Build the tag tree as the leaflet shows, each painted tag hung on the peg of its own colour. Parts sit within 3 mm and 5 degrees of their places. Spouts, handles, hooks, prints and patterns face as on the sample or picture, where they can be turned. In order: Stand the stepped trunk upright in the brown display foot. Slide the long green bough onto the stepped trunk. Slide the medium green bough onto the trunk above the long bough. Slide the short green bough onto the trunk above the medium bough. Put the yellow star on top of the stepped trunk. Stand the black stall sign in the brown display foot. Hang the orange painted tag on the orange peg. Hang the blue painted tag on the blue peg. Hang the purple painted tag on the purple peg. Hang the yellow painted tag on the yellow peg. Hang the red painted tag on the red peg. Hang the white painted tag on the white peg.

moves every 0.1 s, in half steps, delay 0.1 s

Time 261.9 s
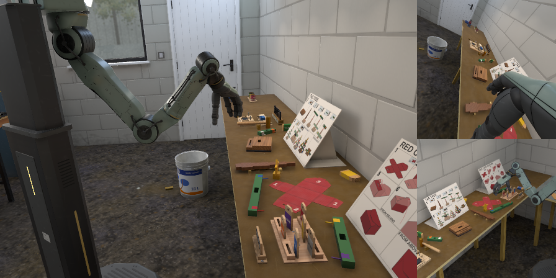C518 R511577557500600500558500582115t519487648i527625649m505626650r484626645e435578535

hold
R498498503501498498500
R495494511500496497500
R489488522499492492500
R483486535499488487500
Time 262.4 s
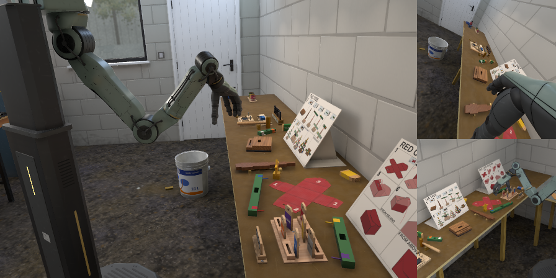C518 R510576559502600500556499583115t519487648i527625649m505626650r484626645e435579535

R473490545498484482500
R466498552499478477500
R459506559500476476500
R453510563500476476500
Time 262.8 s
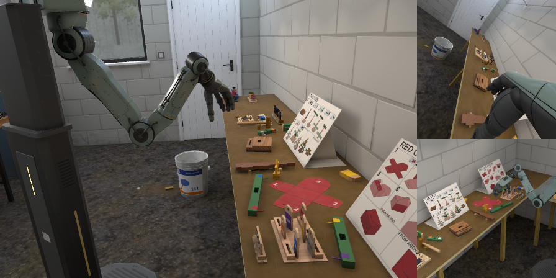C518 R505575569517599500543492590115t519487648i527625649m505626650r484626645e430582539

R452510561498480479500
R454506555500484483500
R463502542501488488500
R476500527500492493500
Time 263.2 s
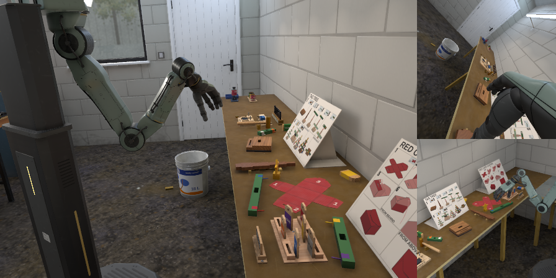C518 R495576582532595503528487595115t519487648i527625649m505626650r484626645e418588544

R490498515
hold
R500500500
hold
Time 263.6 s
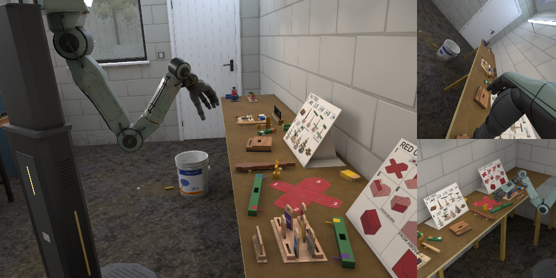C518 R493576585534594504526487596115t519487648i527625649m505626650r484626645e415590545

hold
B500500498
B500500493
B500500486
B500500479
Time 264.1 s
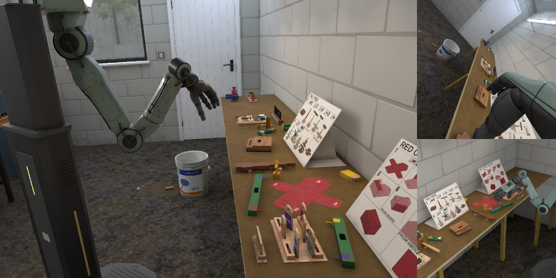C518 R494576583534594503527487595115t519487648i527625649m505626650r484626645e415590545

R501500498 B500500473
B500500467
B500500461
B500500455
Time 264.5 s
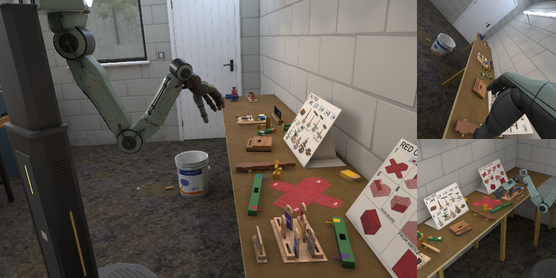C518 R499576571534594500535487593115t519487648i527625649m505626650r484626645e416590541

R500500497 B500500450
B500500446
B500500442
B500500439
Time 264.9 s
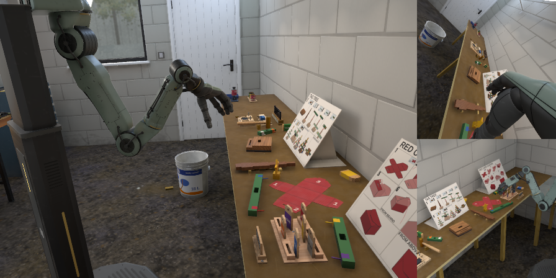C518 R504576549534594495550487586115t519487648i527625649m505626650r484626645e418590533

B500500436
B500500434
B500500433
B500500432
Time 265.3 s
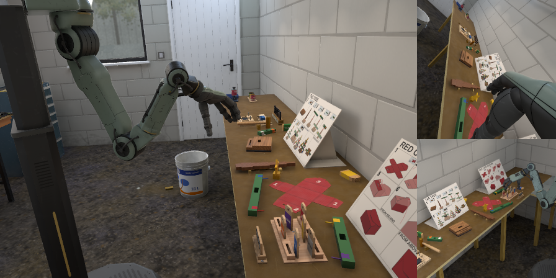C518 R506576521532594489566487574115t519487648i527625649m505626650r484626645e419590522

B500500432
B500500433
B500500434
B500500436
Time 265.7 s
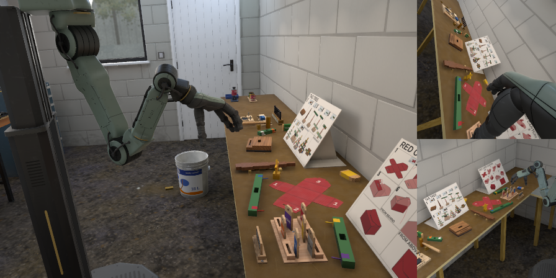C518 R503576493529594482579487559115t519487648i527625649m505626650r484626645e417590511

B500500439
B500500443
B500500446
B500500451
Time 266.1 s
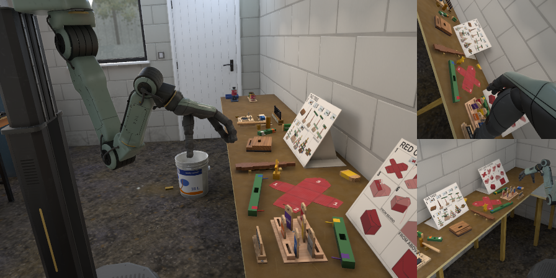C518 R495576468525594477589487544115t519487648i527625649m505626650r484626645e414590502

B500500456
B500500461
B500500467
R502500501 B500500473
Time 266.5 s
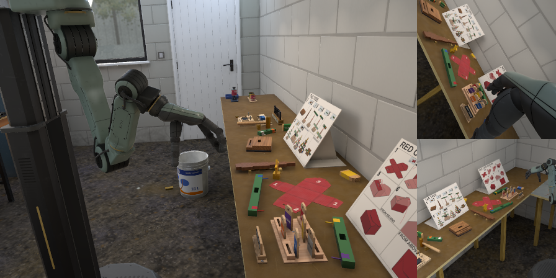C518 R486576451522594474594487532115t519487648i527625649m505626650r484626645e410590495

B500500480
B500500486
R500498503 B500500493
B503500498
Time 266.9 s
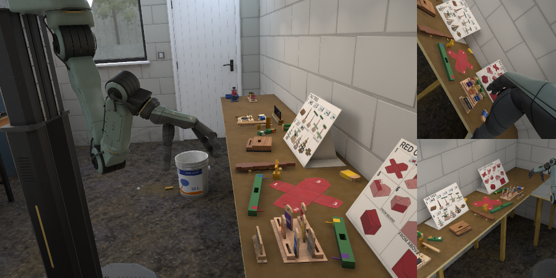C518 R482576445520594473596487526115t519487648i527625649m505626650r484626645e408590493

B510500501
B521500501
B531500500
B540500500
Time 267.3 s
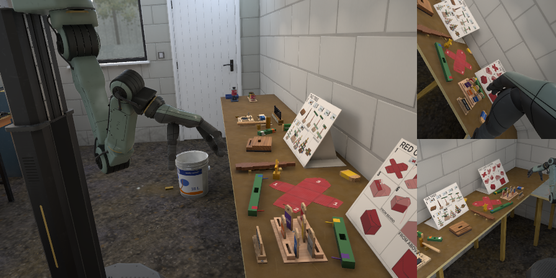C518 R487575445521594473596486526115t519487648i527625649m505626650r484626645e413590492

B547500499
B553500499
B556500499
B558500499
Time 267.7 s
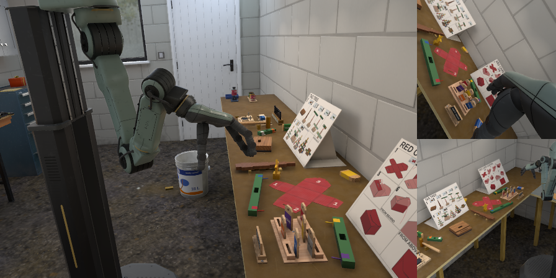C518 R509576443521594473596487526115t519487648i527625649m505626650r484626645e433590490

B558500499
B557500499
B553500500
B547500500
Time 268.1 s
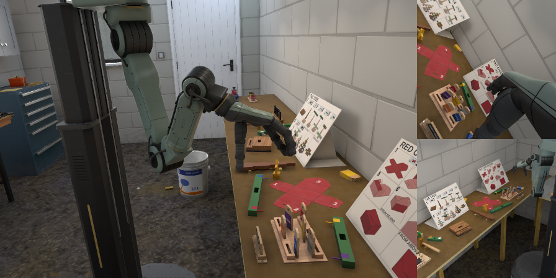C518 R535576440520594473596487526115t519487648i527625649m505626650r484626645e458590488

B540500500
B531500499
B522500499
B512500500
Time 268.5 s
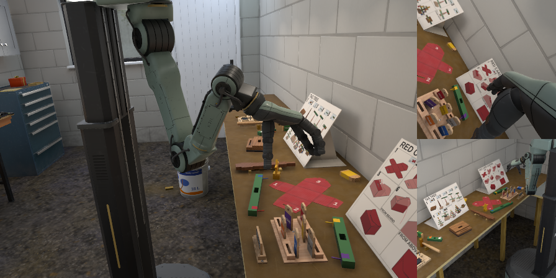C518 R551576439520594473596487526115t519487648i527625649m505626650r484626645e476589486

hold
hold
hold
hold
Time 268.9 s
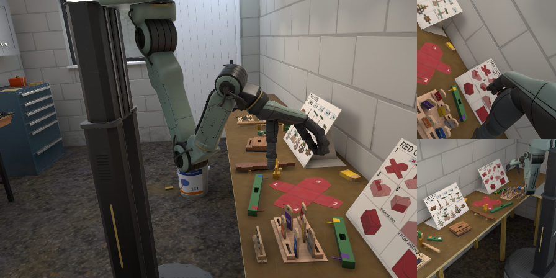C518 R552576439520594473596487526115t519487648i527625649m505626650r484626645e479589486

R503502500
hold
hold
hold
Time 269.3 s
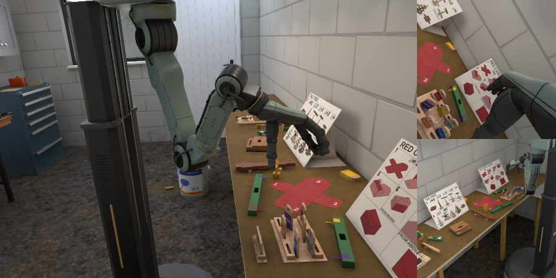C518 R552576438520594473596487526115t519487648i527625649m505626650r484626645e479590486

hold
Ri501500500r500490501
Ri502500500m502500500r500456495
Ri503500500r502427464
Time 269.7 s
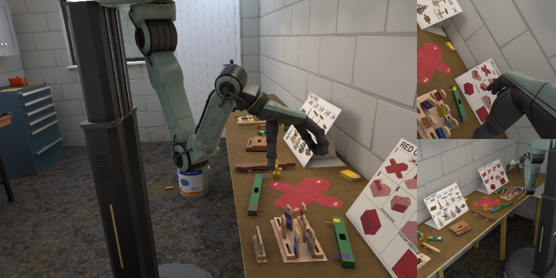C518 R552576439520594473596487526115t519487648i528625649m505626650r484620646e479590486

Rm503500500r503437441
Rr503468446
Rm501500500r501493471
Rr500498490
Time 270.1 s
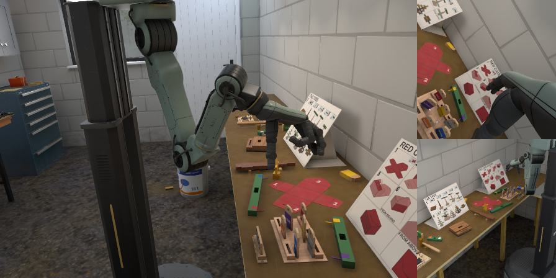C518 R552576439520594473596487526115t519487647i530625649m508626650r486548588e479590486

Rr500500494
R501500506t500503501i500494501m500497500
R501500516t500507501i500491501m500493500
R501502533t500510501i500489500m500490500
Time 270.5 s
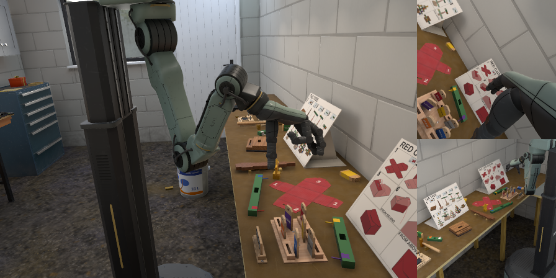C518 R552576439520594473596487526115t520488648i530621650m508624650r486548580e479590487

R504504554t500511500i500489500m500489500
R506506575500498500500t500510500i500490500m500489500
R506510592502496501500t500510500i500489500m500489500
R507512601502488504500t500511500i500489500m500489500
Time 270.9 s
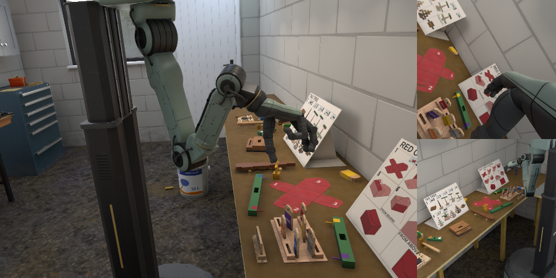C518 R553577453520594473596487527088t520502649i530607650m508610650r486548580e477592493

R508514603503476507500t500511500i501496500m500489500
R506518602503470507500t500504500i501496500m500495500
R506522602504468508500t500503500i500498500m500496500
R506522602503468510500m500499500
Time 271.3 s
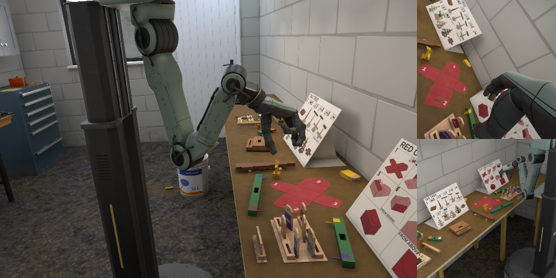C518 R554581476520595477590491542069t520512649i531599650m508600650r486548580e475594502

R506526602503468510500t500509500i499495500m500495500r500501497
R507528601504468508500t500501500i500499500m500499500r500501500
R505530601506468509500i500501500
R503532600506468509500t500497500r500500501
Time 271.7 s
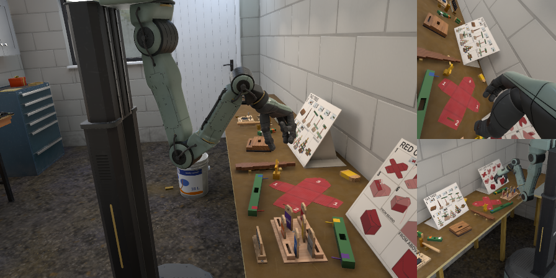C518 R556587498518597483578496562061t520516649i530596650m508597650r486549579e473595508

R503534600504470508500m500501500
R504538598504470508500
R504540598504470508500
R503542597504470508500
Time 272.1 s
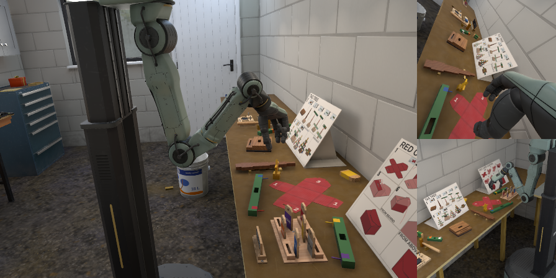C518 R556594520515598488562500578065t520514649i530598650m508598650r486549579e471596513

R501544596507468507500
R501546596507468507500
R500548593504470508500
R502552592504470508500
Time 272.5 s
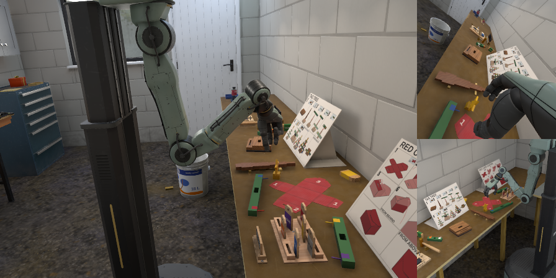C518 R555604542510599493543502590065t520514649i530598650m508598650r486549579e471596516

R502554592504468508500
R499558588504468508500
R499560585506470509500
R499558578507472507500
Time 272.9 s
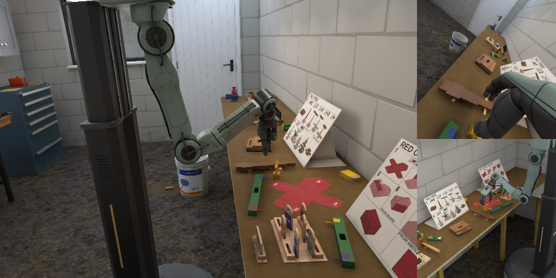C518 R555617561505600496520503598065t520514649i530598650m508598650r486549579e474595519

R501552564505474506500
R501540547504480505500
R501526530503488502500
R500514514502494501500
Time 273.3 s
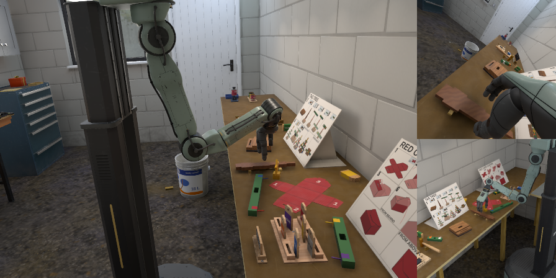C518 R554627574500600499503501600065t520514649i530598650m508598650r486549579e479594522

hold
R502500501
hold
hold
R498510499t500504500i500497500m500496500
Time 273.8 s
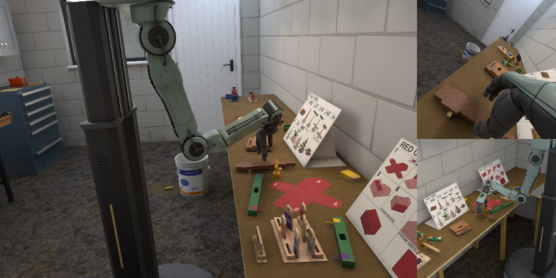C518 R554628576500600499502501600065t520514649i530598650m508598650r486549579e479594523

R498524499t500505500i500495500m500495500
R498540499501498498500t500505500m500495500
R498550499t500504500i500495500m500496500
R497544498t500506499m500497499
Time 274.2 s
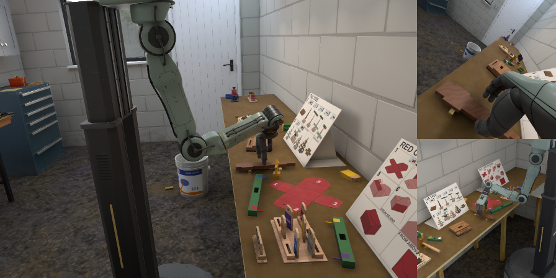C518 R554634575500600500501500600056t520519649i530594650m508593650r486549579e478594523

R498530499t499500500i500499500m500499500
R500514500t500501500i500498500m500499500
R500504500i501500500m500500501
hold
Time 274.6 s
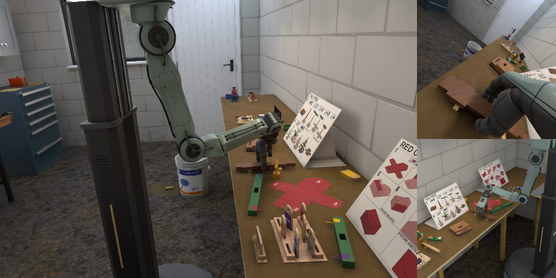C518 R554640575500600500501500600051t519521649i530591650m508591650r486549579e476595522

Rt500501500i500498500m500498500
Rt500505500i500494500m500495500
Rm500494500
Rt500505500i500494500m500495500
Rt500504500i500494500m500494500
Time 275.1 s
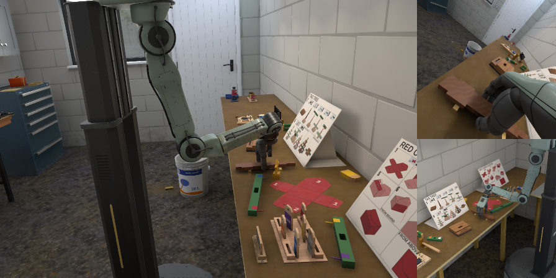C518 R554640575501600500501500600041t520525649i531585650m508586650r486549579e476595522

Rt500504500i500494500m500494500
Rt500501500i500498500m500499500
Rt501514497i499494498m500495497r500500499
Rt502529492i498488496m499489495r500500496
Rt504538487i497482494m499483493
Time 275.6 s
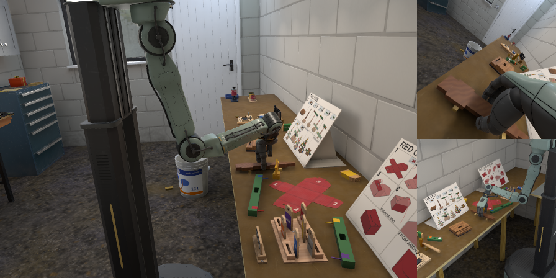C518 R554640575501600500501500600038t520526649i531582650m508583650r486549579e476595522

R500498500t504536488r500500496
R500490500t504536488i498481494m500482493r500500497
R500480500r500500497
R500466500r500501497
